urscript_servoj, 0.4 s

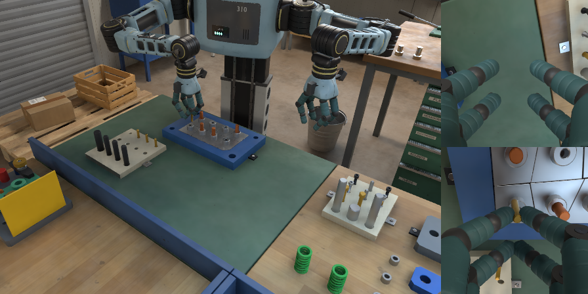R joints 76 29 -82 110 78 -96 7, 403 -52 978, 0 -1 -100, 30 95 -1, 2, tips 19 -7 131, 19 12 132, -19 5 130, -19 -6 130. L joints 81 70 -70 102 -91 102 87, 459 358 1067, 0 0 -100, 55 83 0, 27, tips 18 21 131, 19 -22 131, -19 -21 131, -19 21 131. Torso joints 746. Base. Camera 1346 406 1570, -77 -28 -57, -35 94 1
servoj([1.3224, 0.5046, -1.4255, 1.9190, 1.3675, -1.6714, 0.1247]) # right
rq_move(250) # right
set_thumb([0.019, -0.007, 0.131]) # right
set_index([0.019, 0.012, 0.132]) # right
set_middle([-0.019, 0.005, 0.130]) # right
set_ring([-0.019, -0.006, 0.130]) # right
servoj([1.4169, 1.2301, -1.2215, 1.7792, -1.5810, 1.7827, 1.5254]) # left
rq_move(194) # left
set_thumb([0.018, 0.021, 0.131]) # left
set_index([0.019, -0.022, 0.131]) # left
set_middle([-0.019, -0.021, 0.131]) # left
set_ring([-0.019, 0.021, 0.131]) # left
set_torso([0.746])
set_base([0.000, 0.000, 0.0000])

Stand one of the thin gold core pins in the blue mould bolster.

servoj([1.3286, 0.3092, -1.4598, 1.8725, 1.3574, -1.6702, 0.2748]) # right
rq_move(255) # right
set_thumb([0.019, 0.002, 0.127]) # right
set_index([0.019, -0.004, 0.125]) # right
set_middle([-0.019, -0.005, 0.124]) # right
set_ring([-0.019, 0.005, 0.125]) # right
servoj([1.4174, 1.2289, -1.2213, 1.7806, -1.5807, 1.7830, 1.5281]) # left
rq_move(193) # left
set_thumb([0.019, 0.021, 0.131]) # left
set_middle([-0.019, -0.022, 0.131]) # left
set_base([0.000, 0.000, -0.0003])
